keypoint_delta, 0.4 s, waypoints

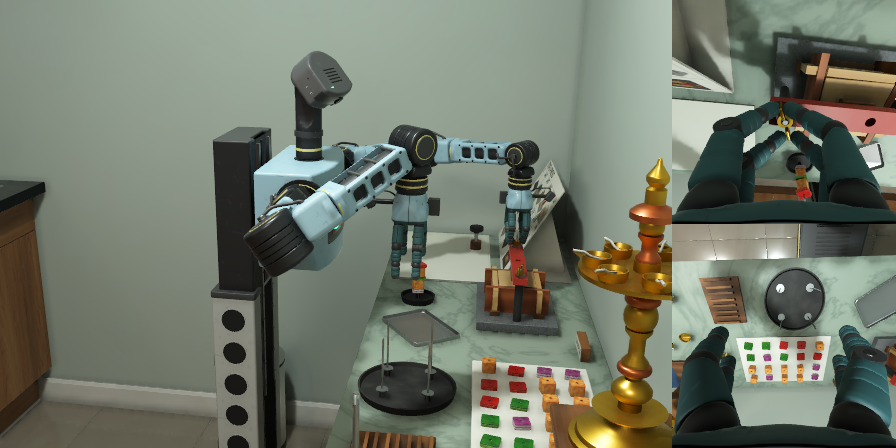R 138 481 1360, 0 100 0, 19 0 98, 112, tips 19 -66 131, 19 66 131, -19 66 131, -19 -66 131. L 471 611 1908, 0 100 0, -8 0 -100, 2, tips 19 7 131, 19 -12 132, -19 -5 131, -19 15 131. Base. Camera 776, 0 29 96, 100 0 0

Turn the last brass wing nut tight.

R500500500r500500500 L500501500488500511511500490t500476482i500541469m500535471r500459472 B500500500
